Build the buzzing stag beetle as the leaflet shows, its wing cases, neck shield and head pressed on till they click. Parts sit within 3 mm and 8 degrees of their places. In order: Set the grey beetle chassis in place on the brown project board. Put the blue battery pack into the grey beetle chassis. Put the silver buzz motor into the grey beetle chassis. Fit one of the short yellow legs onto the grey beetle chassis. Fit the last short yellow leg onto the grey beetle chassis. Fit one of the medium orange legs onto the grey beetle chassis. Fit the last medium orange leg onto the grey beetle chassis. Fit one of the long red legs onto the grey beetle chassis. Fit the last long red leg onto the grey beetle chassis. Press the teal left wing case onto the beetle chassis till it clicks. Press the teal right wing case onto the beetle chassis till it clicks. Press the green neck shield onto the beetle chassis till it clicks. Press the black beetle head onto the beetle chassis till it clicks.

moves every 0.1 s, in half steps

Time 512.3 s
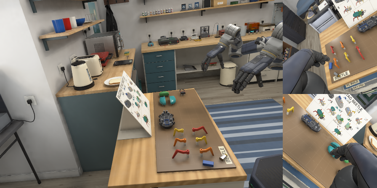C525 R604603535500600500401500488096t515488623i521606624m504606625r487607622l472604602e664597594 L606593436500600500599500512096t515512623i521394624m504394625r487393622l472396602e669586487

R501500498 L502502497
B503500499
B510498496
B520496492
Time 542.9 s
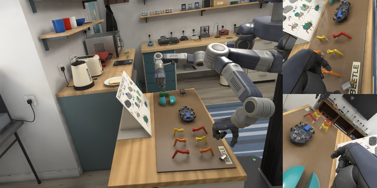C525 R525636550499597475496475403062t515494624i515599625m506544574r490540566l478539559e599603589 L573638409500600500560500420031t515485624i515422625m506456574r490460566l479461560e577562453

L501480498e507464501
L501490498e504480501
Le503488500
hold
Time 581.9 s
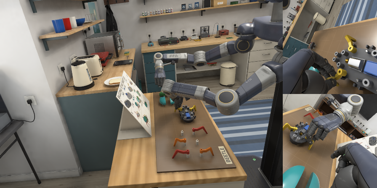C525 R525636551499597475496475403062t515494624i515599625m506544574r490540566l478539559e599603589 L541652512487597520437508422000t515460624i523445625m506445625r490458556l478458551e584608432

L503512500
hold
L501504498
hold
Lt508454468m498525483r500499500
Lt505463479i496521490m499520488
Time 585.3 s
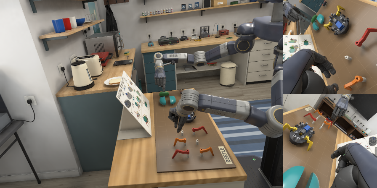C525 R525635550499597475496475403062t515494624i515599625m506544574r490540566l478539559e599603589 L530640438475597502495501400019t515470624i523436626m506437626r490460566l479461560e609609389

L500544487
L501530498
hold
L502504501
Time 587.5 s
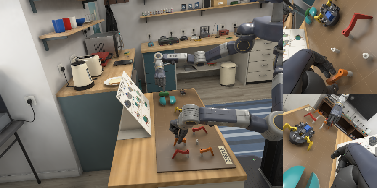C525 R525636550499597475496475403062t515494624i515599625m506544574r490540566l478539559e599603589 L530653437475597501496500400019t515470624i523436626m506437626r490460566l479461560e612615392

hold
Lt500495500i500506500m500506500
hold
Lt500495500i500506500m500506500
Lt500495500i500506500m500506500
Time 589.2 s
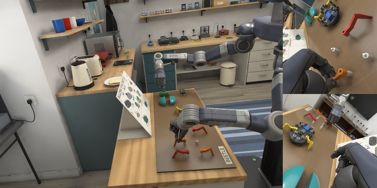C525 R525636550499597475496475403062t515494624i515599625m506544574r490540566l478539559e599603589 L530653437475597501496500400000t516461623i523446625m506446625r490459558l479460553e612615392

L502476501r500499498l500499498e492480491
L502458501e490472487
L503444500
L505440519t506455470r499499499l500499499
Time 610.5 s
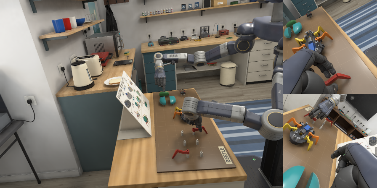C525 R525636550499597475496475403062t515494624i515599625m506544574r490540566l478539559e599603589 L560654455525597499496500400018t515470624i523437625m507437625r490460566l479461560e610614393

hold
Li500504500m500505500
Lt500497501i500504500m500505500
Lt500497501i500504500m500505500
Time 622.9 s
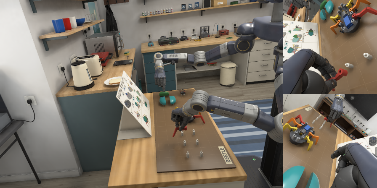C525 R525636550499597475496475403062t515494624i515599625m506544574r490540566l478539559e599603589 L534644449473596498522504403000t515461623i524446625m506446625r490458556l478458551e617614388

L521494609506474502500e478508521
L519494607506476502500
L517496606504476501500
L517500603504476501500
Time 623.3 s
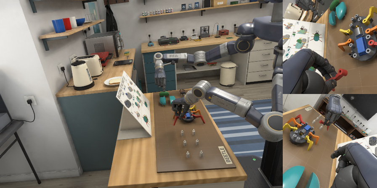C525 R525636550499597475496475403062t515494624i515599625m506544574r490540566l478539559e599603589 L538643473472596496540507408000t515461623i524446625m506446625r490458556l478458551e611617394

L517510588504478501500
L513524564503484502500
L508530537503490502500
L504530514e498506509
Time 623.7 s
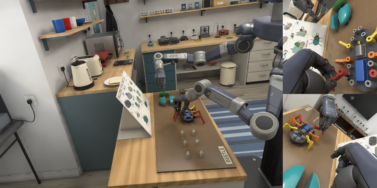C525 R525636551499597475496475403062t515494624i515599625m506544574r490540566l478539559e599603589 L540648486472596495549510413000t515461623i524446625m506446625r490458556l478458551e607622402

L503522500e498498499
L501510496e497496500
hold
hold
hold
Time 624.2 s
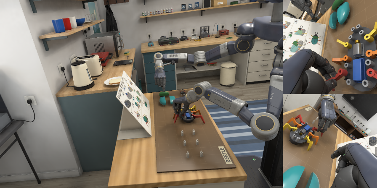C525 R525636550499597475496475403062t515494624i515599625m506544574r490540566l478539559e599603589 L540649486472596495549510413000t515461623i524446625m506446625r490458556l478458551e608622402

hold
hold
L502502497
hold
hold
Lt508456471r499499500
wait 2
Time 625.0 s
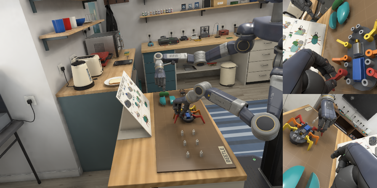C525 R525636550499597475496475403062t515494624i515599625m506544574r490540566l478539559e599603589 L540650485472596495549510413000t515461623i524446625m506446625r489457556l478458551e608622402

L501502498499498502500
L500504500499496502500
L500508500
L501510498
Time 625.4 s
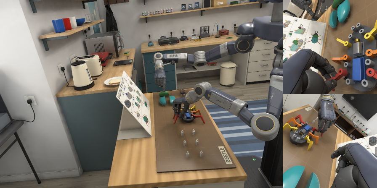C525 R525636550499597475496475403062t515494624i515599625m506544574r490540566l478539559e599603589 L540650485471596494550510414000t515461623i524446625m506446625r489457556l478458551e609623403

L501512498
L503514500
L503514500
L501512498
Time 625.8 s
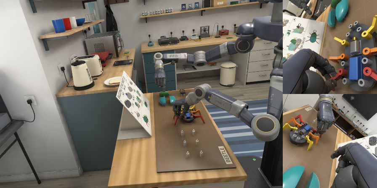C525 R525636550499597475496475403062t515494624i515599625m506544574r490540566l478539559e599603589 L540653485471596494550510414000t515461623i524446625m506446625r489457556l478458551e610624403

L501508498
hold
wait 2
Lt503475489i496513494m499514492
Lt501500500i500501500m500501500
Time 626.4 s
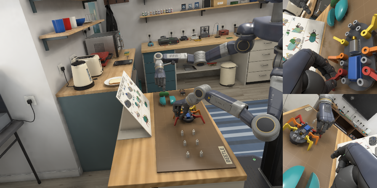C525 R525636550499597475496475403062t515494624i515599625m506544574r490540566l478539559e599603589 L540654485471596494550510414001t515462623i523446625m507446625r489457556l478458551e610624403

Lt500501500i501499500m499499500
Lt500502500i501497500m499497500
Lt500502499i500497499m500496499
Lt500505500i500494500m500493500r500501502l500501501
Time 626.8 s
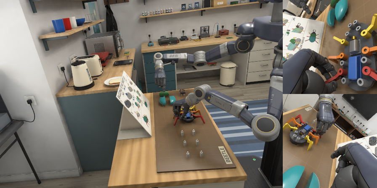C525 R525636550499597475496475403062t515494624i515599625m506544574r490540566l478539559e599603589 L540654485471596494550510414008t515465623i524442625m506442625r489457556l478458551e610624403

Li500495500r500500504l501503503
Lt500503501m500497500r500501504l500501504
Li499499500r501503504l501501503
Lr501502504l500499504
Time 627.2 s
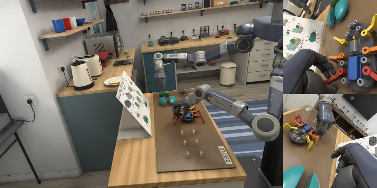C525 R525636550499597475496475403062t515494624i515599625m506544574r490540566l478539559e599603589 L540654485471596494550510414016t515469624i524438625m506438625r490460561l478460555e610624403

Lr500502503l501501504
Lr500500502l501501504
Lr500500502
R503500500503500500500t500494499i500506499 L503492500l500500501
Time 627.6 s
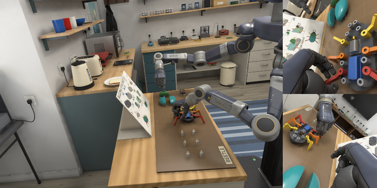C525 R525636551499597475496475403063t515494624i515599625m506544574r490540566l478539559e599603589 L540653485471596494550510414016t515469624i524438625m506438625r490460565l479461559e610624403

R501498498510500500500 L503472500r500500502
R501496496518500499500 L503456493502502501500
R501496496524500499500 L502450481504504498500r500499501
R501508496528500500500 L498454458509508492500
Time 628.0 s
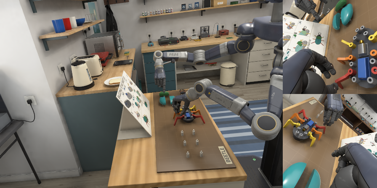C525 R525635551500599490496490401071t515489623i515605624m506544574r490540566l478539559e598601589 L540644483472596497548511413016t515469624i524438625m506438625r490460566l479461560e608621401

R499532494528500500500 L497464431517516488500
R499552494523500500500 L497474411520522485500
R501560496 L495480407522522485500
R503552500503500500500e499508494 L497484418521520486500
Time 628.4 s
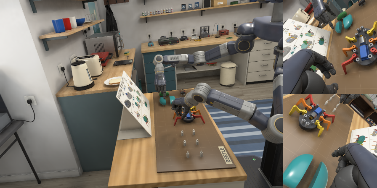C525 R525646550500600503496503400071t515488623i515605624m506544574r490540566l478539559e597602587 L539638464484597515537520409016t515469624i523438625m506438625r490460566l479461560e615619393

R503538502 L498488435517518488500
R503522502 L499490453512514492500e494480488
L499494469508508493500
L501498483504504495500
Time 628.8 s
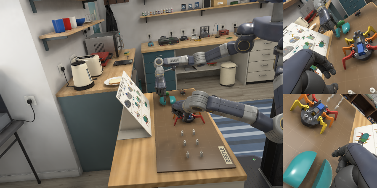C525 R525650550500600503496503400071t515488623i515605624m506544574r490540566l478539559e597604587 L539636455491597525530526408016t515469624i523438625m506438625r490460566l479461560e616617390

L502500494
hold
hold
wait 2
R502500501
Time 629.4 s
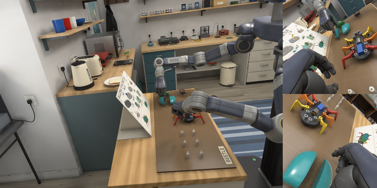C525 R525650550500600503496503400071t515488623i515605624m506544574r490540566l478539559e597604587 L539636455492597525530526408016t515469624i523438625m506438625r490460566l479461560e616617390

R500502503 L503502502
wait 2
R503500500
hold
R503510500
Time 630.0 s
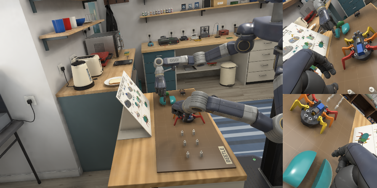C525 R525650551500600503496503400071t515488623i515605624m506544574r490540566l478539559e597603587 L539636455492597525530526408016t515469624i523438625m506438625r490460566l479461560e616617390

R503526500502500501500
R503532500
R503530500
R503522500
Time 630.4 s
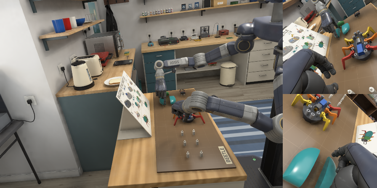C525 R525656551500600503496503400071t515488623i515605624m506544574r490540566l478539559e598606586 L539636455492597525530526408016t515469624i523438625m506438625r490460566l479461560e616617390

hold
R502502501
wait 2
Rt500504501i500495501
hold
Rt500508501i500494501
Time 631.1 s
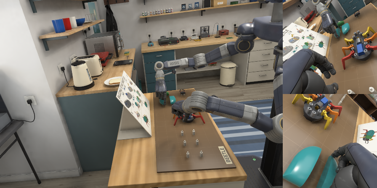C525 R525657551500600504496504400066t515492624i515600625m506544574r490540566l478539559e598606585 L539636455492597525530526408016t515469624i523438625m506438625r490460566l479461560e616617390

Ri500494500
Rt500501500i500496500
Rt500511502i500488502m500500499r500500499l501500499
Rt501525503i501476503m500500497r500500497l501500497
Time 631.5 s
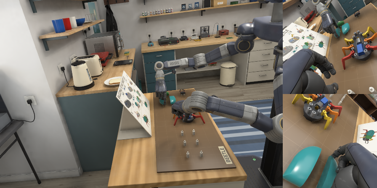C525 R525657551500600504496504400062t515494624i515597625m506544574r490540566l478539559e598606585 L539636455492597525530526408016t515469624i523438625m506438625r490460566l479461560e616617390

Rt501536501i502466501
Ri502466500m500500497r500500497l501500497
R503502500m500500497r500500497
Rm500500497r500500497l501501498
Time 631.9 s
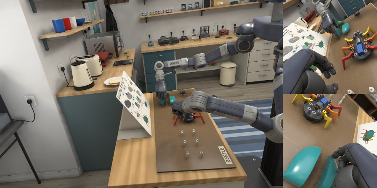C525 R525657551500600504496504400059t515496625i515596626m506544570r490540562l479539556e598606585 L539636455492597525530526408016t515469624i523438625m506438625r490460566l479461560e616617390

Rm500500497r500500497l500500498
hold
Rt502534500m500500497r500501497l500500498
R503500500
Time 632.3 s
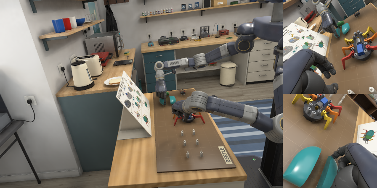C525 R525657551500600504496504400059t515496625i515596626m506544566r490540558l479540553e598606585 L539636455492597525530526408016t515469624i523438625m506438625r490460566l479461560e616617390

R503490500m500500497l500501498
R504476498
R506460489m500501498r499501499l500501499
R512452476
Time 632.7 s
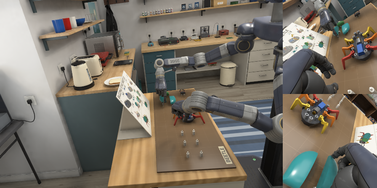C525 R525650549500600504496504400059t515496625i515596626m506545563r490541557l478541551e598605586 L539636455492597525530526408016t515469624i523438625m506438625r490460566l479461560e616617390

R526460449e502496507
R538474420500502497500r500502499l500501499e505504504
R542484406e502510494
R545488403e498512486
